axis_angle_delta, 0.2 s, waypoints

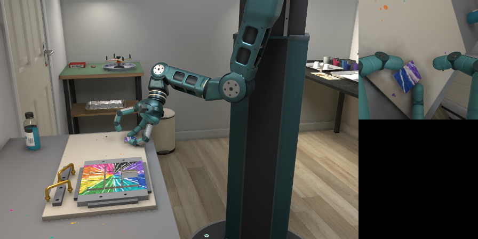R 132 -425 736, 36 -61 -71, -57 -75 35, 50, tips 0 -33 138, 29 16 138, -29 17 138. Base. Camera 1083 68 1150, -90 -29 -32, -30 95 -1

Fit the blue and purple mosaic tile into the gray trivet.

position: 0.0 0.0 -0.1; rotation: 0.38 -0.92 -0.01 0.5; gripper: 4.1; thumb: 0.0 0.5 -0.2; index: -0.4 -0.2 -0.2; middle: 0.4 -0.3 -0.2
base: 0.0 0.0 0.0
